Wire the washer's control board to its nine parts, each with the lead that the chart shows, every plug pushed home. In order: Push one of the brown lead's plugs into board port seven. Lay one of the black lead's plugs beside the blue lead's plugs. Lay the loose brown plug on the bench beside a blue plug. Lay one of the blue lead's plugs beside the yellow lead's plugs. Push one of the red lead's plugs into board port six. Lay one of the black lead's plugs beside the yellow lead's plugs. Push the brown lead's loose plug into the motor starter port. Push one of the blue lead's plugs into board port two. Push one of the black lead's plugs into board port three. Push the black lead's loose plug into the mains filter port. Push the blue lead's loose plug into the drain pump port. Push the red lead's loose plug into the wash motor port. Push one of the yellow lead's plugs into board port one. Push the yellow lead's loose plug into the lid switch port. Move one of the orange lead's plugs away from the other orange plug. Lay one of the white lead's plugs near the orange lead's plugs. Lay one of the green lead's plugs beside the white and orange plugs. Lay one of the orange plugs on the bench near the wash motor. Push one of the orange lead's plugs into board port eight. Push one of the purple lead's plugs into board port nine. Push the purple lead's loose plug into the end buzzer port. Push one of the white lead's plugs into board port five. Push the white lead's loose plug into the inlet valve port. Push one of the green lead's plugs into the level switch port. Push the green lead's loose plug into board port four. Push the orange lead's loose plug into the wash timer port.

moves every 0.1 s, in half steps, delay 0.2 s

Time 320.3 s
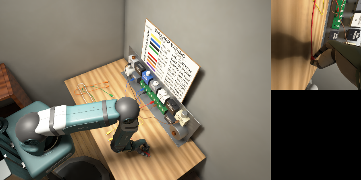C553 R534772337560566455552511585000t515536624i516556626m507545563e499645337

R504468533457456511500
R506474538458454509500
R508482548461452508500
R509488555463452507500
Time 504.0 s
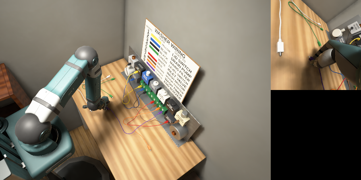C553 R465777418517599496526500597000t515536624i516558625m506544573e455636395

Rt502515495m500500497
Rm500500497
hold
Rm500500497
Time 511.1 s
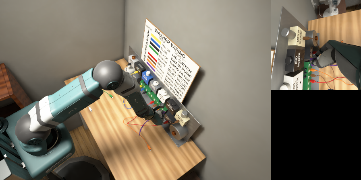C553 R556734386546547575529572437000t516537624i516558625m507545563e483612350

R514500509
hold
hold
hold
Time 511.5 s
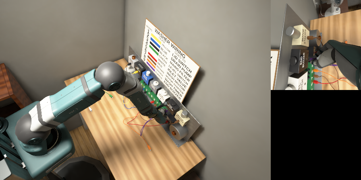C553 R559734388546547576529573438000t516537624i516558625m507545563e484614350

Rt501524489i505475488
hold
hold
hold
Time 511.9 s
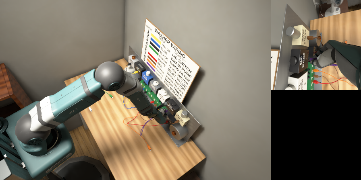C553 R559734388546546576529573438000t515537624i516558625m507545563e484614350

hold
hold
hold
R504500500498496495500
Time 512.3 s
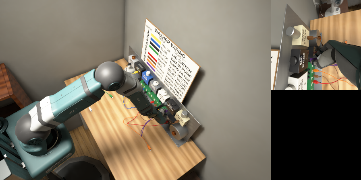C553 R559734388546546576529573438000t515537624i516558625m507545563e484614350

R507502499497492492500
R508502502
R507500503499498497500
R506500505
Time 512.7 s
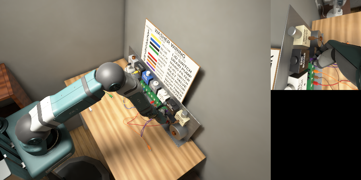C553 R560734388545546576534570438000t514537624i516558625m507545563e485614350

R506500505
R508498506
R508498506
R509498509
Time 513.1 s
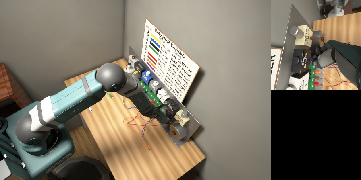C553 R561734389545546577535570438000t514537624i516558625m507545563e485615351

R509498513500498500500t504524490i505475489
R511496514
R515496516
R515496516
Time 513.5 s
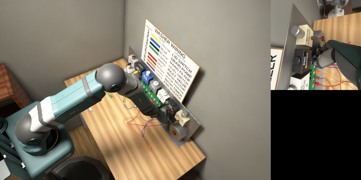C553 R562734389544546577534570438000t514538624i516559625m507545563e485616351

R515496516
R515496516
hold
hold
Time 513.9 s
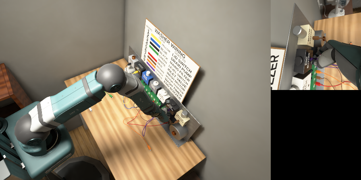C553 R564734390544547577534570438000t514538624i516559626m507545563e485616351

hold
R504498506
R502500501t504517493i504480492
R502500501500500500500t501506498i501493498
Rt499499500i499501500
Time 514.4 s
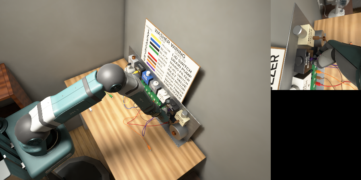C553 R563734390544546577534570438000t514538624i516559625m507545563e485616351

Rt499497500i499503500
Rt499496500i499505500
Rt501493500i500506500m500501503
Ri499504499m500499504
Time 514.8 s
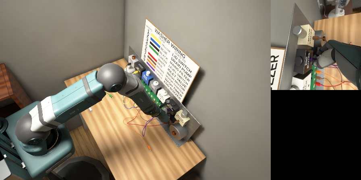C553 R564734390544547577534570438003t514535624i516561626m507545563e485616351

Ri500501499m500499508
R497498496i500499500m500500505
R486492487m500501504
R474484475500502500500m500500502
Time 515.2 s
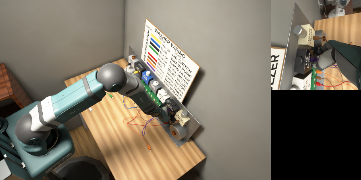C553 R564734390544547577534570438010t515529624i515566625m507543569e485616351

R463478467m499500502
R454472465500502500500m499500502
R439468460500502500500
R425464458m500500502
